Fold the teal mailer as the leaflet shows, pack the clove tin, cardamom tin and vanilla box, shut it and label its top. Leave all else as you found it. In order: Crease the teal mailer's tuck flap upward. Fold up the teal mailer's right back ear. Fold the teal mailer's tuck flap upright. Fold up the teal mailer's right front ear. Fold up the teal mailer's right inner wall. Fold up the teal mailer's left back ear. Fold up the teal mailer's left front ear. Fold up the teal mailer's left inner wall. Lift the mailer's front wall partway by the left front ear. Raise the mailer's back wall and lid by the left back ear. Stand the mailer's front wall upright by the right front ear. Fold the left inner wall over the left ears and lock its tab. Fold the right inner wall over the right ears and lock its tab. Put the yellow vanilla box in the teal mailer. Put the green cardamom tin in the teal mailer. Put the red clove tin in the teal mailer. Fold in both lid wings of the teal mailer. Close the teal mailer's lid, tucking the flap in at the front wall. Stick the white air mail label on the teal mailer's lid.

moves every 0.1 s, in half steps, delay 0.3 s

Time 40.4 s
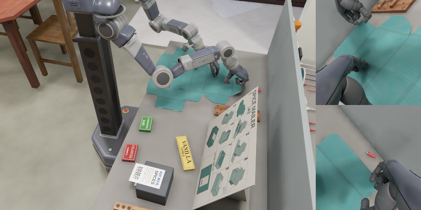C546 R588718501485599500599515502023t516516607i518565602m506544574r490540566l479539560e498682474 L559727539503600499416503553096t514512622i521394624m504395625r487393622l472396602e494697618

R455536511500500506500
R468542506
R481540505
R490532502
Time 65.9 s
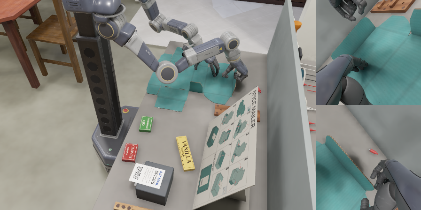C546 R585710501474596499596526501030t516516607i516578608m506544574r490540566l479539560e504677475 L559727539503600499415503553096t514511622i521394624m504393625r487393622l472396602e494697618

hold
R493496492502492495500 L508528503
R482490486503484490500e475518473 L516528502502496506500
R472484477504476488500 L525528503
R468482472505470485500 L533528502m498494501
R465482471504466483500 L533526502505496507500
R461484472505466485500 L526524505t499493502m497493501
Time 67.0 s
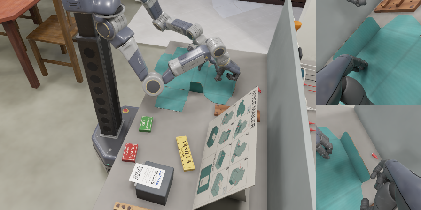C546 R573704493491600498593509535030t516516607i516578608m506544574r490540566l479539560e490686466 L565727539503600499415503552096t520513622i521394624m505394626r487393622l472396602e500694617

R440498489502462495500 L451452506501508502500t498503501m502505500e496498512
R438500490501462497500 L433478509502512499500e469510514
R440504494502464499500 L436492508500510500500t499503500m501504500e461514509
R441506493500462500500 L455498505500508500500
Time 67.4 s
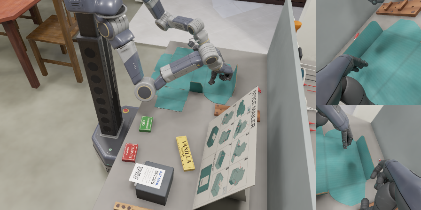C546 R564703489499600499580502560030t516516607i516578608m506544574r490540566l479539560e481690463 L563720540500600500415500553096t516509624i521394624m502389626r487393622l472396602e502693618

R441508493501462502500 L475500503
R442508495501462502500
R440508495500462500500 L499500503501500502500
R442508495500464500500
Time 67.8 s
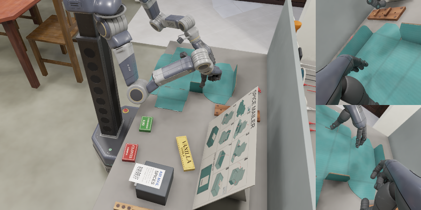C546 R550704487500600500559500580030t516516607i516578608m506544574r490540566l479539560e474693462 L551718541501600500419501559096t515512623i521394624m504394626r487393622l472396602e495696620

R451506495501470502500 L498500501
R463504497499478503500
R480502499498488501500
hold
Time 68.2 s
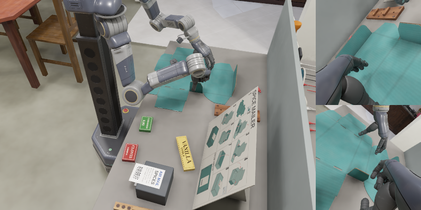C546 R538706486500600500535500594030t516516607i516578608m506544574r490540566l479539560e468695462 L551718541500600500419500559096t515512623i521394624m504394626r487393622l472396602e494696620

hold
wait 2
R496498501
L496500501
R496498501
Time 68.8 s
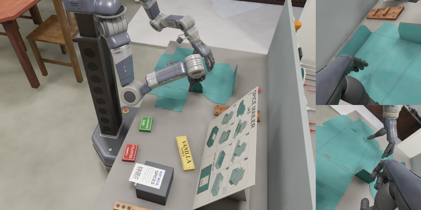C546 R534706486500600499528501596030t516516607i516578608m506544574r490540566l479539560e467695462 L551718541500600500419500559096t515512623i521394624m504394626r487393622l472396602e494696620

hold
hold
hold
B496501499
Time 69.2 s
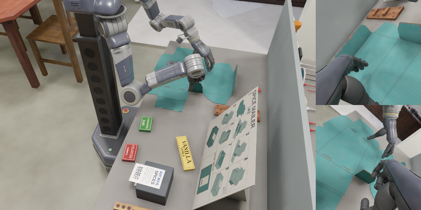C546 R534706486500600499528501596030t516516607i516578608m506544574r490540566l479539560e467696463 L551718541500600500419500559096t515512623i521394624m504394626r487393622l472396602e494696620

B486503497
B471506494
L491494504 B458509492
B449511490
B445512489
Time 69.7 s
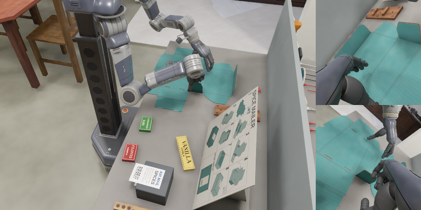C546 R532706486499600500528501596030t516516607i516578608m506544574r490540566l479539560e464696464 L549719541499600501419499559096t515512623i521394624m504394626r487393622l472396602e492696621

B446511489
B452510491
B462508493
B474506495
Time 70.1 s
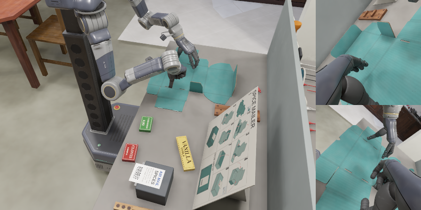C546 R509706493500600499531501595030t516516607i516578608m506544574r490540566l479539560e442696472 L527717547500600500421500561096t515512623i521394624m504394626r487393622l472396602e474696628

B489503497
hold
hold
hold
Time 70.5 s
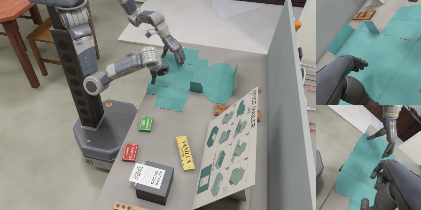C546 R491706498500600499533501594030t516516607i516578608m506544574r490540566l479539560e424695479 L511718552500600500422500563096t515512623i521394624m504394626r487393622l472396602e460696634

hold
hold
hold
hold
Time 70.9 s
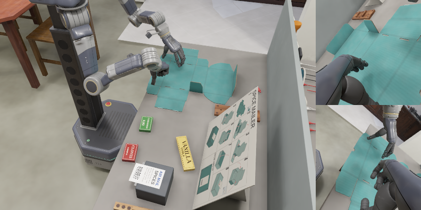C546 R492706498500600500533501594030t516516607i516578608m506544574r490540566l479539560e423696479 L512718552500600500423499563096t515512623i521394624m504394626r487393622l472396602e460696634

hold
hold
R496510502 L491508504
R495522504502500499500 L482518508500502500500
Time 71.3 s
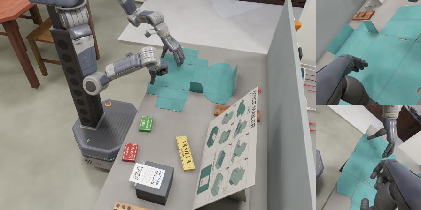C546 R492706498500600499533501594030t516516607i516578608m506544574r490540566l479539560e423696479 L511718552500600500423500563096t515512623i521394624m504394626r487393622l472396602e460696634

R495530504504500498500 L479530507500504500500
R495534504504500498500 L483538506
R495540504504500498500 L490536502
R495546504504500498500 L496526502
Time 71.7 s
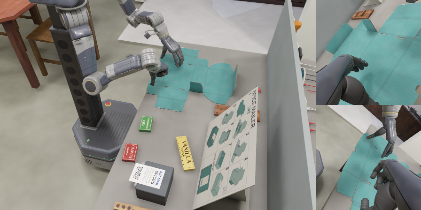C546 R491708498500600500533500594030t516516607i516578608m506544574r490540566l479539560e422696480 L510720553500600500423500564096t515512623i521394624m504394626r487393622l472396602e456697635

R495550504504500498500 L498520501
R496550506504500498500 L499518503
R498550505 L497522503
R499548503 L499524503m500499500
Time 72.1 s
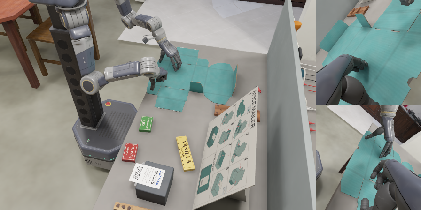C546 R491717499501600503533497594030t516516607i516578608m506544574r490540566l479539560e418699485 L508727553500600500424500565096t515512623i521394624m504394625r487393622l472396602e449699635

R501536502 L499528503
R501522502 L497530503m501498501
R501514502 L497532503
R503508501 L497534503t501497501m501497502
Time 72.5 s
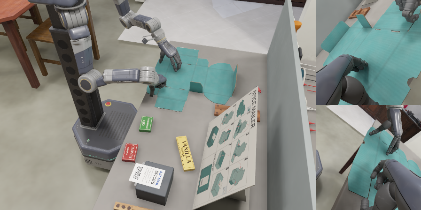C546 R490729500502600505533495594030t516516607i516578608m506544574r490540566l479539560e414701490 L508728553503600498424503565096t515513622i521394624m504395624r487393622l472396602e447699635

R503504501 Lm501497503
hold
Lt501497501
hold
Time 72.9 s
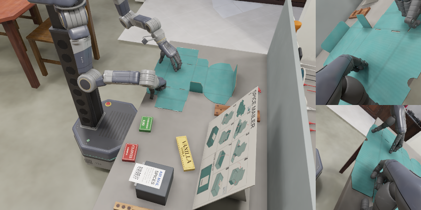C546 R490732501502600505533495594030t516516607i516578607m506544574r490540566l479539560e414701491 L508728553503600498424504564096t515514622i521394624m504395624r487393622l472396602e447700635

R503504503 Lt501499500m501496502
R506504513 Lt501501499
R507504525t500500499 Lt501502499
R507504521 Lt501503499m501495502
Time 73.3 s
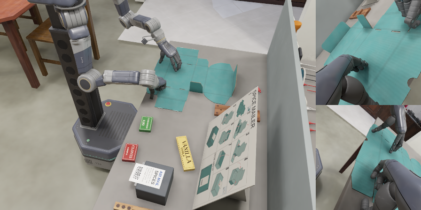C546 R490732501502600505533495594030t516516607i516578607m506544574r490540566l479539560e414702491 L508728553504600498424504564096t515513622i521394624m504395625r487393622l472396602e447700635

R505502511i499500501 Lm501494502
R504500509
R504498509 Lm501493501
R504492509 Lm501492501
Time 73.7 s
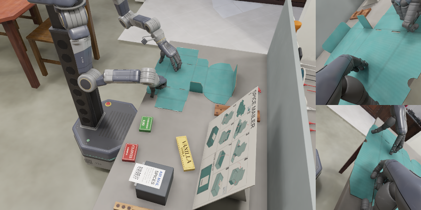C546 R491732504502600504534495594031t516515607i516578607m506544574r490540566l479539560e414702491 L508728553505600497424505564096t515514621i521394624m504396625r487393622l472396602e447700635

R504486509t501502499 Lt501501499m501491500
R504482509t501503499
R504478514i500500499 Lm501490500
R507470521t500504498
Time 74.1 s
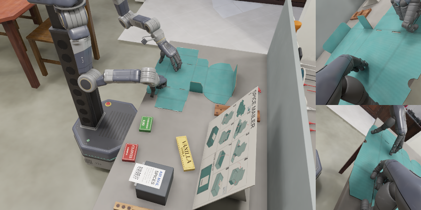C546 R491731504502600504534495594032t516514607i516577608m506544574r490540566l479539560e414702491 L508728553505600497424506564096t515515621i521394624m504396626r487393622l472396602e446700635

R509460529 Lm501489499
R510456542506498499500t500505497
R513458553512498497500t500506497 Lt502502500m501488499
R518468562522498494500
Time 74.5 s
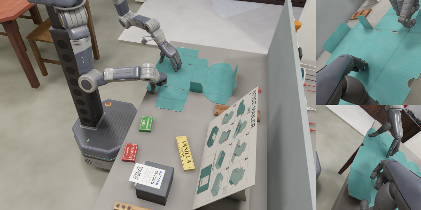C546 R491726505502600504534495594032t516513608i516577607m506544574r490540566l479539560e416701490 L508728553505600497423506564096t514514621i521394624m504396626r487393622l472396602e446700635

R518482569532498492500 Lm501495500
R518504569533500491500t499501499 Lm501499501
R518518564531500490500t499498500 Lt503502499m501502501
R518534558521500493500t499495501 Lm500504502
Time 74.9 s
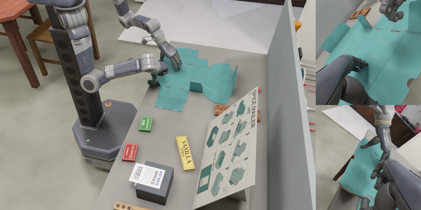C546 R493715513505599512533487593027t517519606i516577607m506544574r490540566l479539560e418700489 L508728553504600498424504564096t514515621i521394624m504387624r487393622l472396602e447700635

R514540551t500496501 Lm500506502
R509544538 Lt503501500m500508503
R507542525t500497500 Lm500509503
R506532513t500497500 Lm499511503
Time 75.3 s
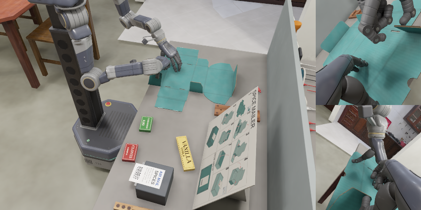C546 R497718528511594532531466589026t516520605i516577607m506544574r490540566l479539560e416702495 L508728553503600498424504565096t515515621i521394624m505385624r487393622l472396602e447700635

R503524505 Lm499512503
R502514504 Lm499514504
R502504504t500498500 Lm499516504
R499488498 Lt503497502m499518504
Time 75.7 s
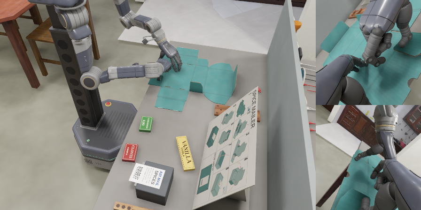C546 R499727534512594532531466589029t516516607i516577607m506544574r490540566l479539560e414703497 L508728553503600498424503565096t515518620i521394624m505385624r487393622l472396602e448700635

R497466488e504498485 Lm500519504
R493442466 Lt503496502m500520504
R487432447498500501500 Lt503494502m499521504
R484438437491500504500t500501500 Lt503494502m499523504
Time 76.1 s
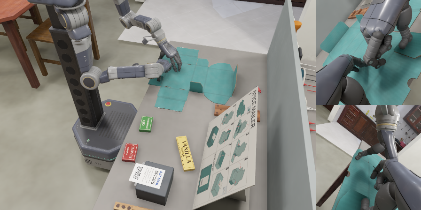C546 R499726534512594532531466589030t516516607i516577607m506544574r490540566l479539560e414703497 L508728553503600498424503565096t515518620i521394624m504386624r487393622l472396602e448700635

R485450434485500507500 Lt503492503m499525504
R496478438485500507500 Lt503490503m500526504
R508504441489500505500 Lt503488504m500527504
R517522431491498504500 Lt504486504m500529503
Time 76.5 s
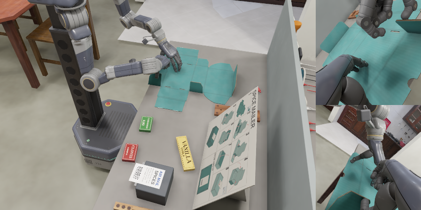C546 R496713524511595529532469590030t516515607i516577607m506544574r490540566l479539560e416702492 L508728553503600498424503565096t515518621i521395624m504386623r487393622l472396602e448700635

R523528415489500505500 Lt504485504m500529503
R525530405486500504500 Lt504483505m500528503
R525532405486500504500 Lt504482505m500527503
R523534406486500504500 Lt504481505m500526503
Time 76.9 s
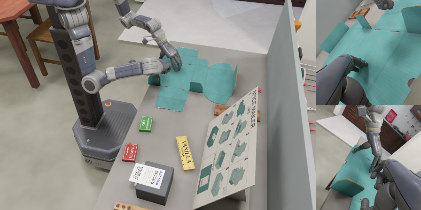C546 R497712509507598521532478592030t516516607i516577607m506544574r490540566l479539560e421699485 L508728553503600498424504565096t515517621i521395624m504389624r487393622l472396602e448700635

R523538410486500504500 Lt504480505
R518556430488500503500e513478470 Lt504479506
R514570454492500502500 Lt504478506
R507552477 Lt504477505m499520503
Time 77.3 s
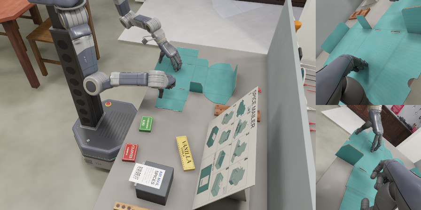C546 R502719487504599511533488594030t516516607i516577607m506544574r490540566l479539560e426693476 L508728553504600498424504565096t515516622i521394624m504395625r487393622l472396602e447700635

R505526496498500501500 Lm499518503
Lt504478505m499517503
Lt504478505m499516503
Lm499516503
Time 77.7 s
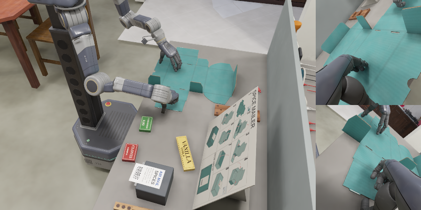C546 R504731475502600506533494594030t516516607i516577607m506544574r490540566l479539560e428690472 L508728553504600498424505565096t515514622i521394624m505399625r487393622l472396602e447700635

Lm499515503
R503504503 Lm499514503
R507504515 Lt505478505m499513503
R510504526 Lm499512503
R508504523
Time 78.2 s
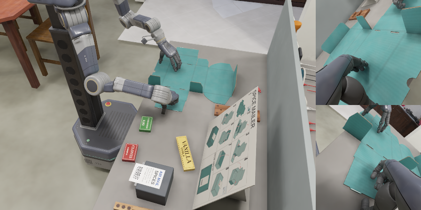C546 R504732475502600505533495594029t516516607i516577607m506544574r490540566l479539560e428690472 L508727553504600498424505565096t515513623i521394624m504398626r487393622l472396602e447700635

Lm499511503
R504502509t501501499 Lm499510503
R504498509 Lm499509502
R504494509 Lt505480504
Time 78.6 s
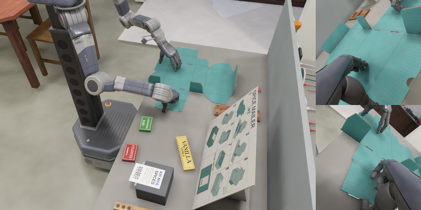C546 R505732478502600505533495594031t516515607i516577607m506544574r490540566l479539560e428691473 L508727553504600498424505565096t515512623i521394624m504397626r487393622l472396602e447700635

R504488509t501502499 Lm499508502
R503482512 Lt506481504m499507503
R505478515t500503498 Lm499506503
R506470523 Lm499505503
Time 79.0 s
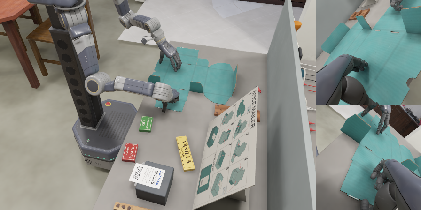C546 R505731478502600505533495594031t516514608i516577607m506544574r490540566l479539560e429691473 L508728553504600498424505565096t514512623i521394624m504398626r487393622l472396602e447700635

R510460531t501504497 Lm499504503
R513458542504500500500t501505497
R514460555510500498500 Lm499503502
R516468563522498494500t500506497 Lm499502502
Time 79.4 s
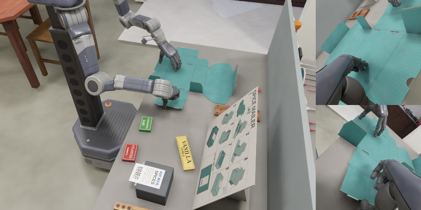C546 R505726479502600505533495594032t516514608i516577607m506544574r490540566l479539560e429690472 L508727553504600498424504565096t514512623i521394624m504397626r487393622l472396602e447700635

R517482565532498492500 Lm499502502
R517496556537500490500t500502499 Lt507482504m499502502
R515502548537500490500t500498500 Lm499501502
R512510536531500490500t500496501
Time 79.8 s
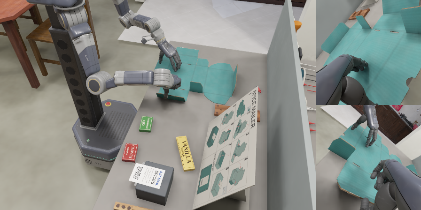C546 R508715488506599511533487593028t516518606i516577607m506544574r490540566l479539560e431690473 L507727553504600498424504565096t514511623i521394624m504396626r487393622l472396602e447699635

R510514526524500491500t500496501 Lt506483504m498501502
R507514516517500494500t500495501
R504506505510500498500t500496501 Lt506484504m498500502
R497500479
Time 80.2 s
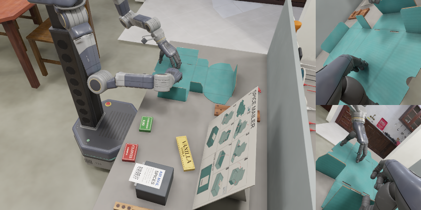C546 R510713499513593535531463588025t516521605i516577607m506544574r490540566l479539560e430693478 L507727553503600498424504565096t515511624i521394624m505396626r487393622l472396602e448700635

R492500453 Lm498499502
R489508441 Lt506485504
R487518438 Lm498498502
R484524431503500501500e497484470 Lm498498501
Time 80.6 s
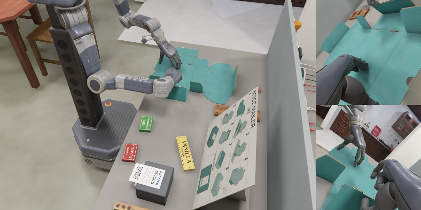C546 R510714500516589542530455584030t516516607i516577607m506544574r490540566l479539560e429694479 L507727553503600498424504565096t515511623i521394624m504396626r487393622l472396602e447700635

R484524431504500500500 Lt506486504m498497501
R491516456t500501500
Lm497496501
Lt506486503
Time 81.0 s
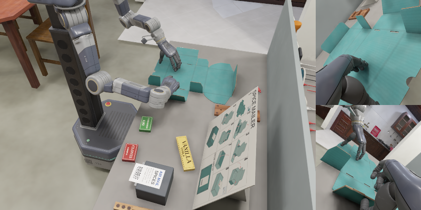C546 R507717486516589543530454584031t516515607i516577607m506544574r490540566l479539560e429692474 L507727553504600498424504565096t515511623i521394624m504396626r487393622l472396602e447699635

Lt506487503m497495501
hold
Lm498495501
R505504497 Lm498494501
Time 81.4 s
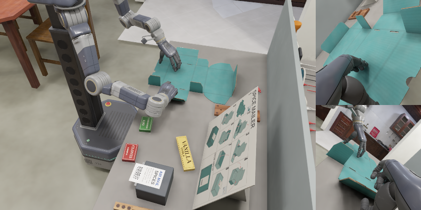C546 R505719480516588544530453583030t516516607i516577607m506544574r490540566l479539560e429690472 L507728553503600498424504565096t515511623i521394624m504396625r487393622l472396602e447699635

R508506498
R508506498 Lt506487503m498493501
Lt506488503
hold
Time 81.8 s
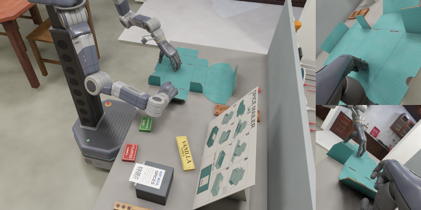C546 R505719480516588544530453583030t516516607i516577607m506544574r490540566l479539560e429690472 L507727553503600498424503565096t515511623i521394624m504395625r487393622l472396602e447699635

Lm498492500
Rt500502499i500498500
R505506502498500501500t501505499i501495500
R505512506496500502500t501506499 Lt506489503m497491500
R505512506493500503500i501495500
R504510505489500505500i500495500 Lm497490500
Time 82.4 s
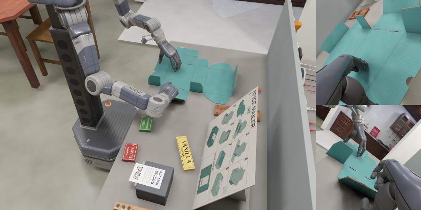C546 R506719480516588544530453583027t516518606i516575607m506544574r490540566l479539560e429690472 L507727553503600498424504565096t515511623i521394624m504395625r487393622l472396602e447699635

R504506505487500506500i500495500 Lt507490503
R505504502485500505500t500501500i500495500
R505502502488500503500t500503500i500495500 Lm498489500
Rt500504500i500495500
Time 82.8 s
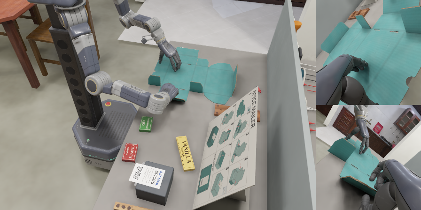C546 R506721481514591538531459586019t517523606i517570607m506544574r490540566l479539560e429690473 L507727553503600498424504565096t515511623i521394624m504395625r487393622l472396602e447699635

R506500504495500503500t500504500i500495500 Lt506491502
R508496512491500504500t501504500i501495500 Lm497490499
R509492520489500505500t501503500i501495500 Lt506491503m498494499
R509490524487500506500t500503500i500495500 Lm498498500
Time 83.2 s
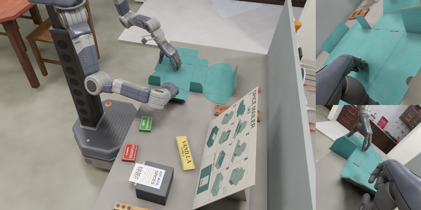C546 R506721482512594532532466589013t517526606i518564608m506543574r490540566l479539560e428691473 L507728553503600498424504565096t516511623i521394624m504391626r487393622l472396602e447699635

R508484523489500505500t499498500i500495500 Lm499501501
R507478519491500504500t500498500i501495500 Lt505490503m500504502
R506464523489500505500i501495500 Lm500505502
R510452531485500505500i500495500 Lm500507502
